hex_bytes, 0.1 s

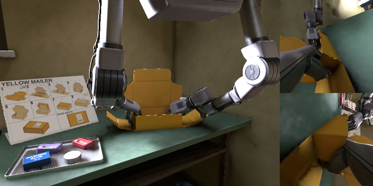R 185 318 984, -8 66 74, -99 6 -16, 0, tips 11 39 123, 21 51 125, 5 51 124, -11 51 121, -28 49 109. L -38 306 889, 1 95 32, -97 8 -21, 2, tips 14 -38 124, 21 -55 125, 5 -54 125, -11 -54 121, -29 -51 110. Base. Camera 1109, 0 17 99, 100 3 0

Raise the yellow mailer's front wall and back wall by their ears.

800800800800800800FFF8008008008008008008008008008008008008008008007DE7F37877EE87D818E837FF8367FF8007D67FF8007B18027F37C58027EF7C77FF800800800
